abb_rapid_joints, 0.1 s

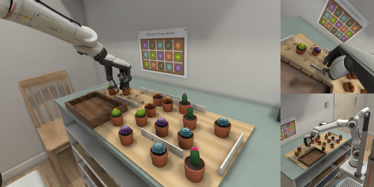R joints -28 8 105 -40 41 37, 625 247 99, 2 0 -100, 100 -1 2, 13, tips 21 49 177, 34 83 178, 9 83 178, -14 57 94, -30 55 85. Torso joints 349. Base. Camera 201 -396 375, 61 70 -39, 72 -68 -10
MoveAbsJ [-27.8,8.1,105.2,-40.3,41.3,37.1], vmax, fine, tool0;
g_MoveTo 13.0;
Set_thumb [21.5,49.1,176.7];
Set_index [34.0,83.4,177.9];
Set_middle [8.6,83.5,177.7];
Set_ring [-14.0,57.0,93.6];
Set_little [-30.4,55.4,84.8];
Set_torso [349.4];
Set_base [0.0,0.0,0.0];

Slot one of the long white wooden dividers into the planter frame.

MoveAbsJ [-23.8,12.9,97.9,-37.6,41.1,30.9], vmax, fine, tool0;
g_MoveTo 13.5;
Set_thumb [21.6,48.6,176.5];
Set_index [34.1,83.6,177.9];
Set_middle [8.6,83.6,177.8];
Set_ring [-14.0,57.1,94.0];
Set_little [-30.1,55.4,85.2];
Set_base [0.0,-0.1,0.0];
